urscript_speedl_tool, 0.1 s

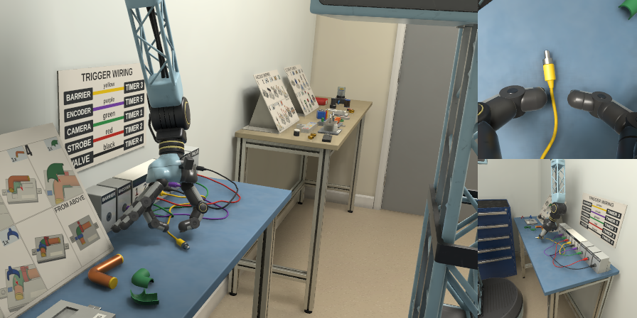R -120 462 1097, 11 88 -47, -90 -12 -43, 23, tips 0 -24 158, 30 122 159, 0 22 160, -30 123 158. Camera 1350, 2 25 97, 100 -6 0

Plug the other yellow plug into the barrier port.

speedl(in_tool([0.014, -0.007, 0.060, 0.00, 0.00, 0.00]), a=5)
rq_move(217)
set_thumb([0.000, 0.000, 0.000])
set_index([0.000, 0.000, 0.000])
set_middle([0.000, 0.000, 0.000])
set_ring([0.000, 0.000, 0.000])
